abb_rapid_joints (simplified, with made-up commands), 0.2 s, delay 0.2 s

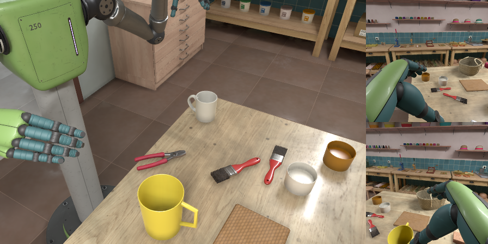R joints 45 41 0 102 77 -73 23, 594 -267 387, 25 70 -67, 90 8 43, 96, tips 15 -12 123, 21 106 124, 4 106 125, -13 107 122, -28 104 102. L joints -3 50 63 141 83 -86 51, 356 373 388, 52 -52 -68, -85 -37 -38, 96, tips 15 12 123, 21 -106 124, 4 -106 125, -13 -107 122, -28 -104 102. Camera 1036 -440 768, -50 58 -64, 76 65 0
T_ROB_R: MoveAbsJ [44.8,41.2,-0.2,102.1,77.3,-72.7,23.3], v10, fine, tool0;
T_ROB_R: g_MoveTo 96.0;
T_ROB_R: Set_thumb [14.9,-12.0,123.1];
T_ROB_R: Set_index [21.1,105.6,124.2];
T_ROB_R: Set_middle [3.9,106.3,125.3];
T_ROB_R: Set_ring [-12.6,106.7,121.6];
T_ROB_R: Set_little [-28.1,104.3,102.2];
T_ROB_L: MoveAbsJ [-3.0,49.6,63.3,141.1,83.0,-86.3,50.7], v10, fine, tool0;
T_ROB_L: g_MoveTo 96.0;
T_ROB_L: Set_thumb [15.0,11.9,123.1];
T_ROB_L: Set_index [21.1,-105.6,124.2];
T_ROB_L: Set_middle [4.0,-106.2,125.3];
T_ROB_L: Set_ring [-12.6,-106.9,121.5];
T_ROB_L: Set_little [-28.2,-104.3,102.2];

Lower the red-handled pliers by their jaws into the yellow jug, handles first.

T_ROB_L: g_MoveTo 85.5;
T_ROB_L: Set_index [17.1,-105.6,124.3];
T_ROB_L: Set_middle [4.0,-61.9,110.3];
T_ROB_L: Set_ring [-12.6,-64.9,115.5];
T_ROB_L: Set_little [-26.2,-80.3,109.2];
